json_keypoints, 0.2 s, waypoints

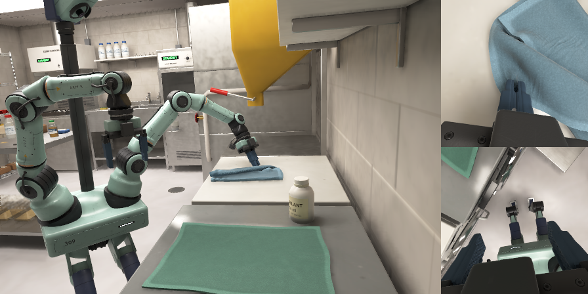R 293 49 1065, 0 0 -100, 0 -100 0, 94. L 117 687 875, 51 6 -86, 6 -100 -3, 4. Camera 1209 -226 1294, -81 54 -22, 56 82 -7
{"right": {"points": [292.8, 49.1, 1184.9, 292.9, 106.0, 1064.9, 292.8, -8.0, 1064.9]}, "left": {"points": [55.6, 679.5, 978.5, 117.3, 674.5, 875.0, 115.9, 698.6, 875.8]}}

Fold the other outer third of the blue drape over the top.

{"right": {"points": [293.3, 48.7, 1184.9, 293.4, 105.7, 1064.9, 293.3, -8.3, 1064.8]}, "left": {"points": [88.3, 672.9, 1010.7, 131.4, 672.0, 898.3, 132.2, 691.9, 900.2]}}
